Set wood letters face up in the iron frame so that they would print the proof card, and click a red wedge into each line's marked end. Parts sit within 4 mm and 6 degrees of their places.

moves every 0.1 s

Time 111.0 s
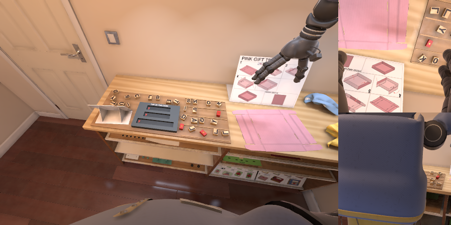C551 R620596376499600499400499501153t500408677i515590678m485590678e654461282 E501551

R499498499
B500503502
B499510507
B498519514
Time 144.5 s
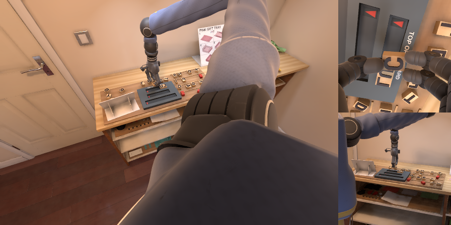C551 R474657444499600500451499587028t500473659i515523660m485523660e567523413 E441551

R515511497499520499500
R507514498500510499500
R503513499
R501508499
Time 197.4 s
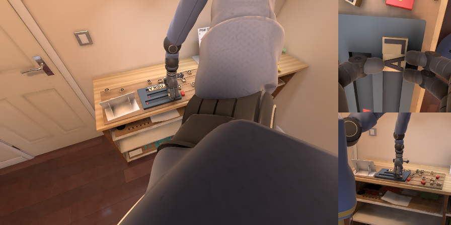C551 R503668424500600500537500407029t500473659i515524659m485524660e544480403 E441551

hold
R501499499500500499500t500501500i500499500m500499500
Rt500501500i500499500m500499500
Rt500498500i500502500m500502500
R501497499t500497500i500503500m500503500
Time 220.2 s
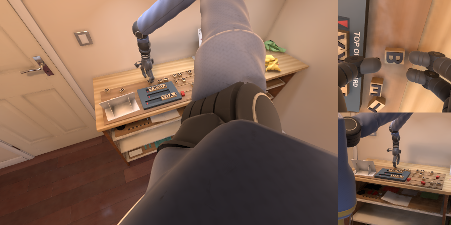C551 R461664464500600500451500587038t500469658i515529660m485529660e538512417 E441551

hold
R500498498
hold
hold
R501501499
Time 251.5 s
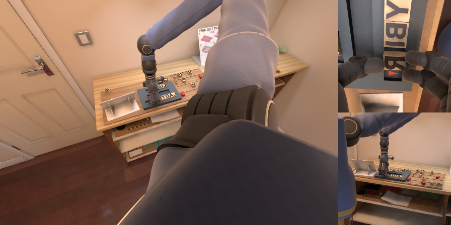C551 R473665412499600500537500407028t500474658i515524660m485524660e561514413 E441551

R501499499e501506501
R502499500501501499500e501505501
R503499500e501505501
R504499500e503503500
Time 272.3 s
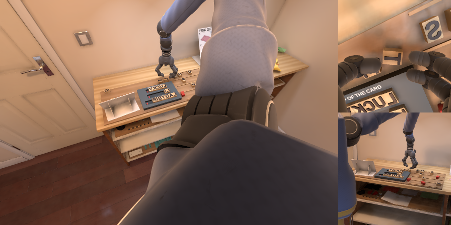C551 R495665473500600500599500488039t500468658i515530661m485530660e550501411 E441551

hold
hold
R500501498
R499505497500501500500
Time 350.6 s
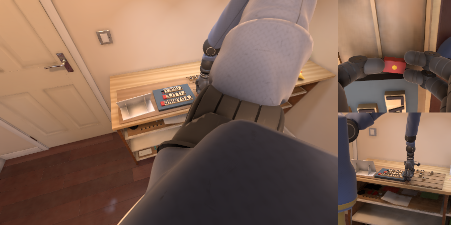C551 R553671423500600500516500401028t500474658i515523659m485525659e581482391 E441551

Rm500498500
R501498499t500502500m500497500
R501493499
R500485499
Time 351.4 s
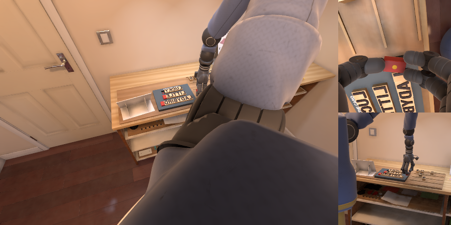C551 R549658424500600501495501400027t500474659i515522659m485525661e581472385 E441551

R470495504499539501500e505514507
R466498505499543501500e507520511
R464498504500545501500e508523512
R465498503500545500500e507524513
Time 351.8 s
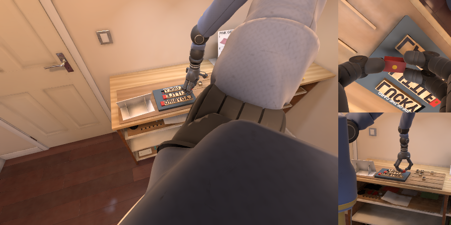C551 R534657426500600500436500423027t500474659i515522659m485525661e583477387 E441551

R465498503500545500500e504527515
R465498504500544501500
R465499503500544501500
R465499503500545501500
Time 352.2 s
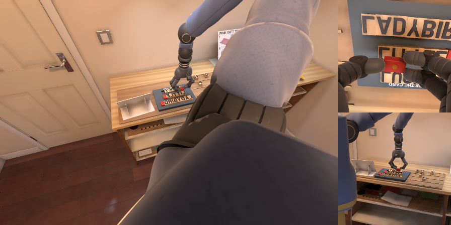C551 R521657428500600500404500470027t500474659i515522659m485525661e586488392 E441551

R465498504500545501500t500503499i500499500m500496498
R465498504500544501500e499535517
R465498504500545500500e498538518
R464499503500546500500e498544519
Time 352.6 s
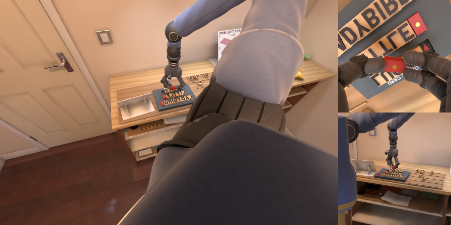C551 R504657430500600500410500544026t500474659i515521659m485525661e586502399 E441551

R464498504500545501500e499547518
R469499503500540501500e497546516
R474500502500534501500
R477501502500529501500
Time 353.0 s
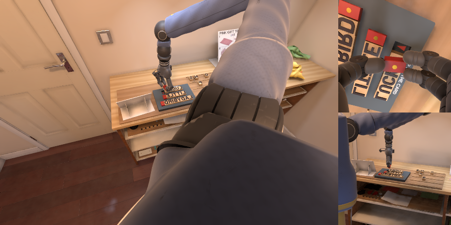C551 R491657432499600500448500585026t500474659i515521659m485525661e585521405 E441551

R482502501500522500500e500544509
R489505500500515500500e499542507
R493506500501511500500e496523505
R494507500501508500500e493505504
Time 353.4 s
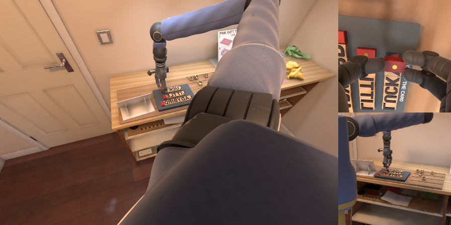C551 R486660433500600500469500595026t500474659i515521659m485525661e585535408 E441551

R496511498500504500500
R498511498
R499507499
R500503499
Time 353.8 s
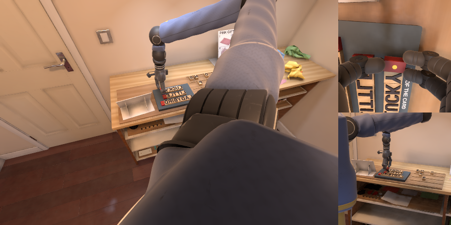C551 R485664433500600500471500596026t500474659i515521659m485525661e581533410 E441551

hold
hold
hold
hold
R500498499502499500500
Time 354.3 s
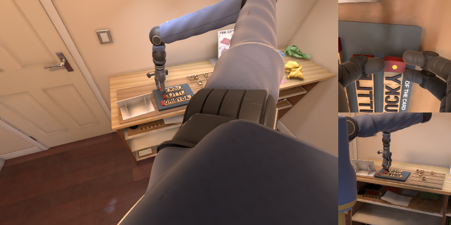C551 R485664433500600500470500596026t500474659i515521659m485525661e581533410 E441551

R500498498505496499500
R501498498507494499500
R503498497508493499500
R505499497507494499500
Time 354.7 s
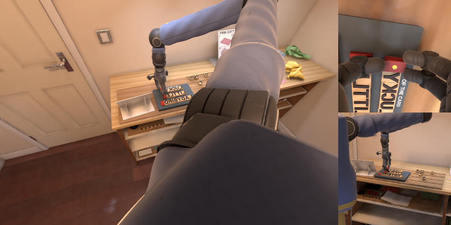C551 R486664433501600510462491592026t500474659i515521659m485525661e582533409 E441551

R505500499504497499500
R505502500
R503503499
R501503499
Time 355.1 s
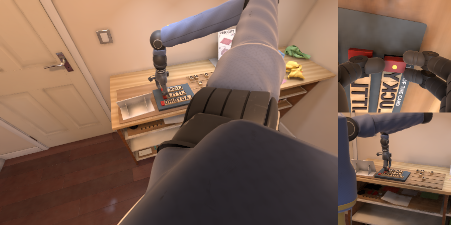C551 R487666433501599512461489591026t500474659i515521659m485525661e583535409 E441551

R500501499
R500500499
R500499498
hold
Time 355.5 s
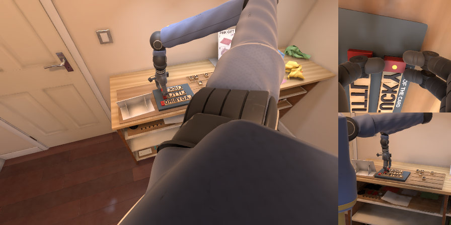C551 R487666433501599512461489591026t500474659i515521659m485525660e583535409 E441551

R500499499
hold
R501499499
hold
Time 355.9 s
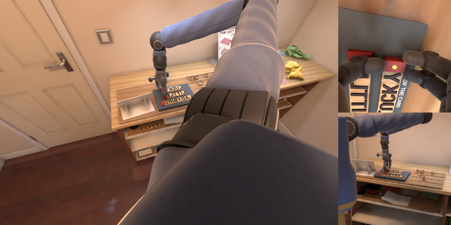C551 R487667433501599512461490591026t500474659i515521659m485525660e583535409 E441551

hold
hold
Rt500501500m500497499
Rt500501500m500499500
Rt500499500i500501500m500501500
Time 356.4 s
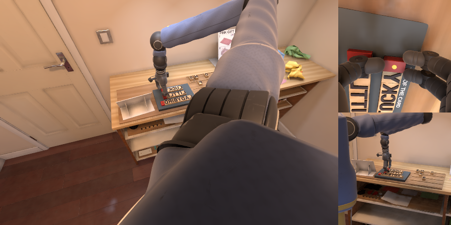C551 R487667433501599512461489591026t500474659i515521659m485524660e583535409 E441551

Rt500498500i500503500m500503500
hold
Ri500503501m500501500
R500496498i500503501
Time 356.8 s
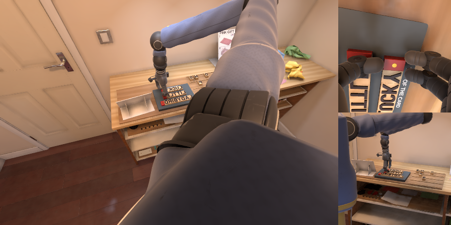C551 R487667433501599512461489591031t500472659i515524660m485527660e583535409 E441551

R500492498
R500491499499501500500
R500494499496503501500e500501500
R499498500493505501500e494492502
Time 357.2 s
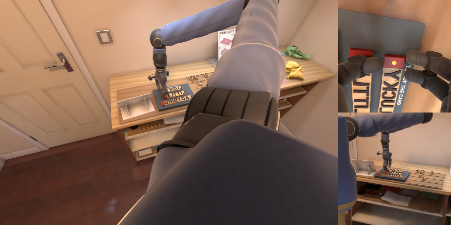C551 R487665433501600509463492592032t500472659i515526660m485526660e584534409 E441551

R497500501492507501500e490485503
R496500501493506501500t500506500i500495500m500495500
R496497500496503501500
Ri500495500m500495500
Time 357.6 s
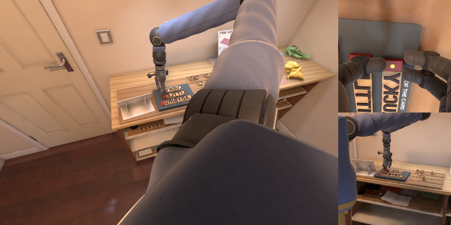C551 R486665434500600500470500595023t500477659i515522660m485523660e580530410 E441551

Rt500503500i500495500m500495500
R501500499i500496500m500495500
R501503499t500503500
R500505499t500500499m500499499
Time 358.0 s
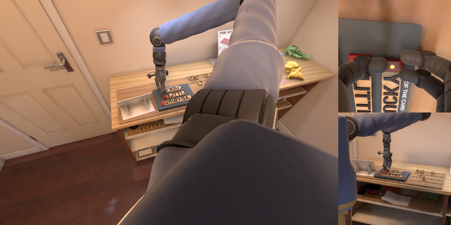C551 R486666434500600500470500595016t500479659i515518660m485518660e579530410 E441551

R500505498t500502498i500497499m500498499
R500504498t500500499i500499500m500499500
R501503498t500502499i500499499m500498499
R501503498t500503499i500498499m500497499
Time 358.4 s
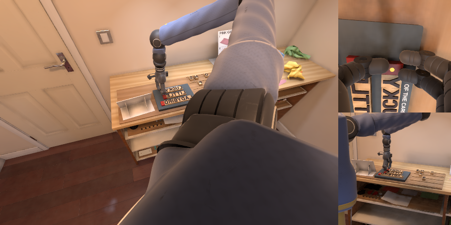C551 R486668434500600500470500595013t500481657i515516659m485516659e579530411 E441551

R501504498
R501505499
R501505499
R502505498m500500502
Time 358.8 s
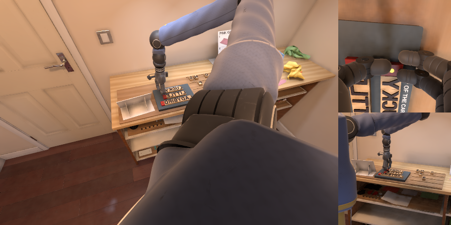C551 R485669434500600500470500595008t500484655i515515659m485514657e578530411 E441551

Rt500499502
R502504498
Ri500501500m500501502
Rt500498503m500502503
Ri500501501
R502502498t500497503i500501501
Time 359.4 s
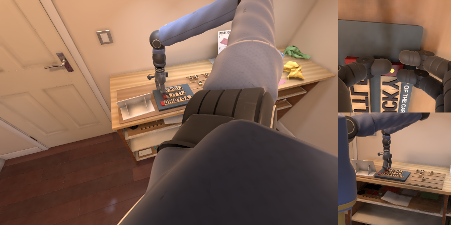C551 R485669434500600500470500595008t500484656i515516659m485514657e577530411 E441551

R502496498m500503503
R502492498
R501491498
R501490498t500499501i500502501m500502501
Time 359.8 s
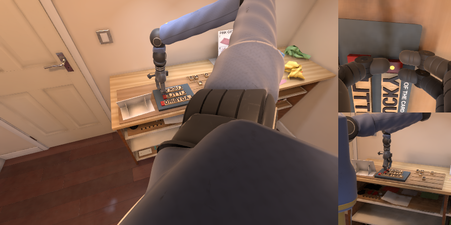C551 R486666434500600500470500595012t500481658i515516660m485516660e580531410 E441551

R501485497t500492509i500510508m500510508
R502480496500499500500t500479515i500521513m500518512e504493497
R504476494t500476514i500523513m500521512e504482495
R506473493t500482508m500516507e507478493
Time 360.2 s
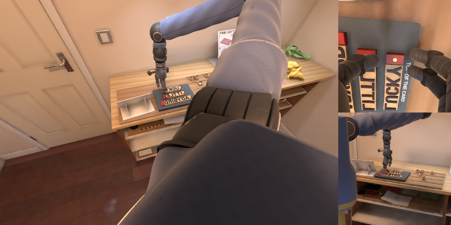C551 R487658432500600500469500595054t500460673i515537674m485535673e582527408 E441551

R508473490i500512504m500513505e508480492
R509473488t500495501e509479491
R510473486t500498499m500505502e509473489
R511471485t500498499i500501501
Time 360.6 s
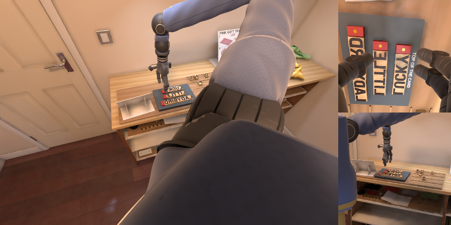C551 R490647428499600500469499595069t500454675i515545676m485545676e586516404 E441551

R512470485
R511469485
R509472488
R506477491
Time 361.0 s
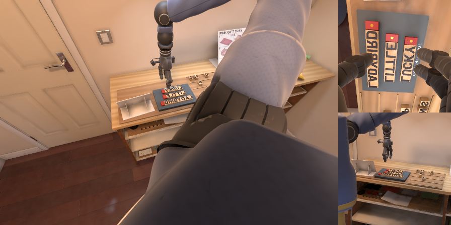C551 R495635423500600500469499595070t500453675i515545677m485545676e590503398 E441551

R504485495
R502491497
R501495498
hold
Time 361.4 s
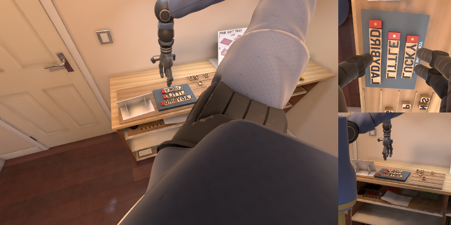C551 R495632422500600500469500595070t500453675i515545677m485545676e591500396 E441551

hold
hold
hold
hold
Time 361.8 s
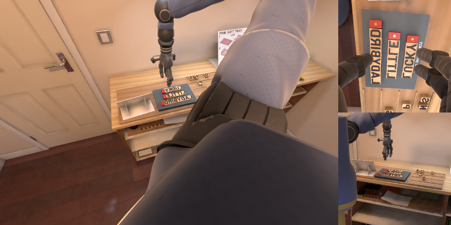C551 R495632422500600500469500595070t500453675i515545677m485545676e591500396 E441551

hold
hold
hold
hold
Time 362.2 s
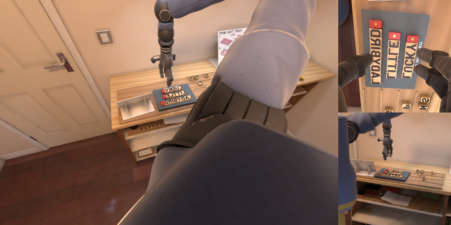C551 R495632422500600500469500595070t500453675i515545677m485545676e591500396 E441551

done
